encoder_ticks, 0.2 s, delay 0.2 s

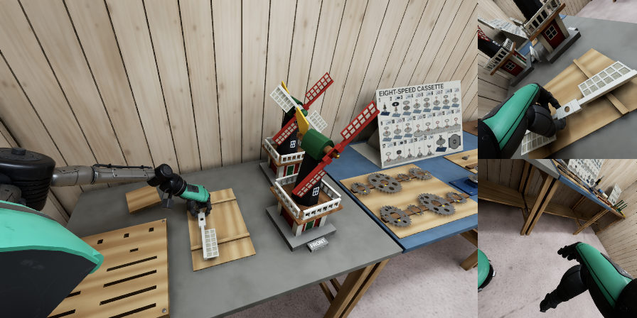R joints -58 10 37 109 76 -37 -57, 115 -449 791, 1 1 -100, 100 0 1, 96, tips 15 -12 123, 21 106 124, 4 106 125, -13 107 122, -28 104 102. L joints 63 68 -98 71 136 -34 -76, 466 410 863, 0 1 -100, -70 71 0, 8, tips 15 -30 124, 17 -63 126, 6 -44 70, -10 -40 61, -21 -40 55. Torso joints 390. Base. Head 29 34. Camera 85 43 1466, 72 40 -58, 48 -88 -1
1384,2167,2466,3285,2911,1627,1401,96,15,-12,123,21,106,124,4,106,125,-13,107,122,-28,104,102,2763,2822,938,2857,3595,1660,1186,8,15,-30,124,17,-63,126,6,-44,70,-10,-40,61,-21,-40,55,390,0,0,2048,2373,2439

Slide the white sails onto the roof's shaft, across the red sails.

1383,2168,2466,3286,2910,1627,1403,96,15,-12,123,21,106,124,4,106,125,-13,107,122,-28,104,102,2917,2921,791,3109,3351,1828,1462,0,17,-53,117,19,-41,118,6,-44,65,-10,-41,57,-21,-41,52,389,0,0,2048,2373,2439
